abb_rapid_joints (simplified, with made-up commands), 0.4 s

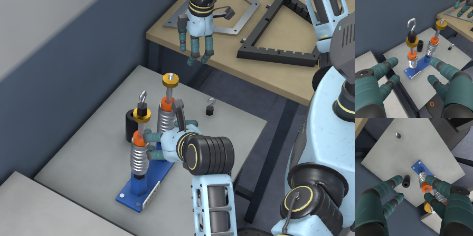R joints 145 32 -123 97 -47 87 102, 438 -139 1066, 1 1 -100, -63 78 0, 38, tips 19 -27 131, 19 28 131, -19 27 131, -19 -27 131. L joints 45 76 -8 139 -79 73 -76, 399 168 1086, 53 -55 -64, -72 -69 0, 54, tips 19 35 131, 19 -35 131, -19 -35 131, -19 35 131. Torso joints 598. Base. Camera 212 811 1897, 17 -65 -74, -94 -34 8
T_ROB_R: MoveAbsJ [144.7,32.3,-122.6,97.1,-46.7,87.5,101.6], v10, fine, tool0;
T_ROB_R: g_MoveTo 38.3;
T_ROB_R: Set_thumb [18.8,-27.0,131.2];
T_ROB_R: Set_index [18.6,27.5,130.7];
T_ROB_R: Set_middle [-18.6,27.2,130.8];
T_ROB_R: Set_ring [-18.6,-27.1,131.3];
T_ROB_L: MoveAbsJ [45.2,75.9,-8.0,138.8,-79.2,73.3,-75.8], v10, fine, tool0;
T_ROB_L: g_MoveTo 53.6;
T_ROB_L: Set_thumb [18.6,34.7,131.0];
T_ROB_L: Set_index [18.6,-35.1,130.8];
T_ROB_L: Set_middle [-18.6,-35.0,130.8];
T_ROB_L: Set_ring [-18.6,34.6,131.1];
Set_torso [598.1];
Set_base [0.0,0.0,0.0];

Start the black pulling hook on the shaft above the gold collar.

T_ROB_R: MoveAbsJ [138.9,44.3,-121.5,109.0,-57.6,85.2,60.9], v200, fine, tool0;
T_ROB_R: g_MoveTo 38.5;
T_ROB_R: Set_thumb [18.8,-26.9,131.3];
T_ROB_R: Set_index [18.6,27.7,130.7];
T_ROB_R: Set_middle [-18.6,27.1,130.7];
T_ROB_R: Set_ring [-18.6,-27.0,131.4];
T_ROB_L: MoveAbsJ [45.6,75.7,-8.2,138.7,-79.2,73.6,-75.7], v10, fine, tool0;
T_ROB_L: g_MoveTo 54.0;
T_ROB_L: Set_thumb [18.6,34.8,131.0];
T_ROB_L: Set_index [18.6,-35.4,130.8];
T_ROB_L: Set_middle [-18.6,-34.9,130.8];
T_ROB_L: Set_ring [-18.6,34.2,131.0];
Set_base [0.0,0.1,0.0];
